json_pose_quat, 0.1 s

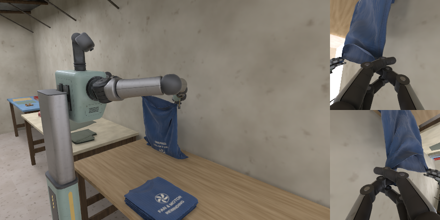R 662 -221 508, 63 62 -48, -70 71 0, 0, tips 0 11 138, 23 -14 138, 0 21 152, -23 -14 139. L 663 217 511, 63 -62 -46, 70 71 0, 0, tips 0 -14 137, 23 14 138, 0 -19 152, -23 15 138. Base. Camera -465 -1175 804, 70 67 -24, 70 -72 1
{"right": {"position": [0.662, -0.221, 0.508], "rotation": [0.474, -0.327, 0.794, 0.194], "gripper": 0.000, "thumb": [0.000, 0.011, 0.138], "index": [0.023, -0.014, 0.138], "middle": [0.000, 0.021, 0.152], "ring": [-0.023, -0.014, 0.139]}, "left": {"position": [0.663, 0.217, 0.511], "rotation": [0.481, 0.324, 0.791, -0.197], "gripper": 0.000, "thumb": [0.000, -0.014, 0.137], "index": [0.023, 0.014, 0.138], "middle": [0.000, -0.019, 0.152], "ring": [-0.023, 0.015, 0.138]}, "base": [0.000, 0.000, 0.000]}

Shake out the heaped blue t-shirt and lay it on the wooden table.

{"right": {"position": [0.633, -0.221, 0.483], "rotation": [0.463, -0.339, 0.795, 0.197], "thumb": [0.000, 0.026, 0.127], "index": [0.023, -0.014, 0.139], "middle": [0.000, -0.017, 0.136]}, "left": {"position": [0.633, 0.217, 0.485], "rotation": [0.466, 0.337, 0.793, -0.201], "thumb": [0.000, -0.025, 0.127], "middle": [0.000, 0.016, 0.136], "ring": [-0.023, 0.014, 0.138]}}
